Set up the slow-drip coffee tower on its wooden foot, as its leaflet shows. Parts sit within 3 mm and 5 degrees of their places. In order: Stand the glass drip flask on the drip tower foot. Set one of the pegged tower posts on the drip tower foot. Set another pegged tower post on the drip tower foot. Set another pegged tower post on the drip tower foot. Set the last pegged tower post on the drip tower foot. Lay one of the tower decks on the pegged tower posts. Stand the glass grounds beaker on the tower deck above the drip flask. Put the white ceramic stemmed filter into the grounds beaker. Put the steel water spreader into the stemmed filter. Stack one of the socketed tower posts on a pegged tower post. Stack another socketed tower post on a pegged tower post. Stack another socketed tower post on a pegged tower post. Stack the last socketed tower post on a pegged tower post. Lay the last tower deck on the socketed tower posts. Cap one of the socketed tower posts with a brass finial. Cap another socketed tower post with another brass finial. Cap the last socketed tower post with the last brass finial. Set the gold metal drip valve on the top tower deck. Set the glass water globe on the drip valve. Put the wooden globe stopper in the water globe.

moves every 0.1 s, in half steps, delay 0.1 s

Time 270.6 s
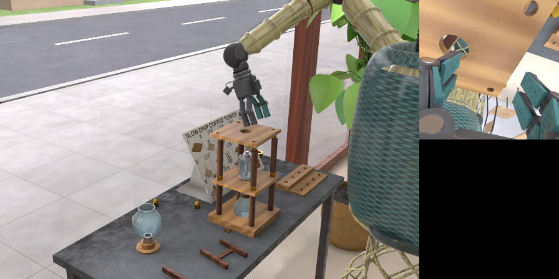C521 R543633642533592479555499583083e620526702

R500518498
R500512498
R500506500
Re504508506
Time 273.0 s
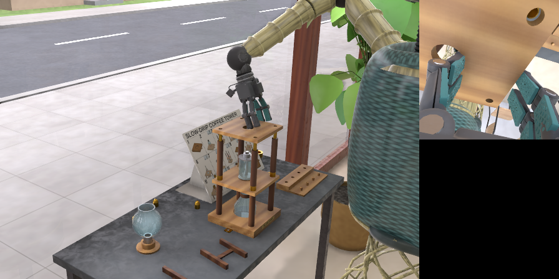C521 R545636648532592477558500581070e625528705

R500510498
R500514498
R500518498
R500520500
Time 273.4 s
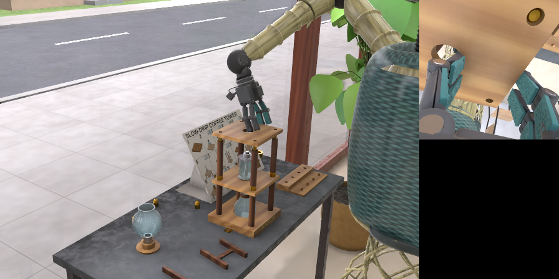C521 R545639648532592477558500581070e623529705

R500522500
R500520500
R500516498
hold
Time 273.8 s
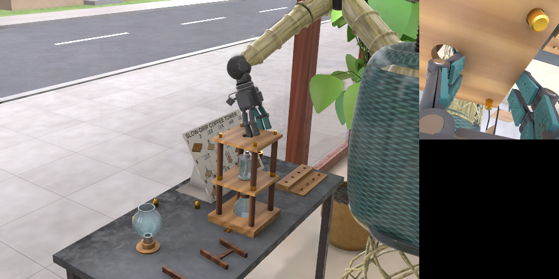C521 R545644648532592477558500581070e621531706

R500504500
hold
hold
R500506498500500500513
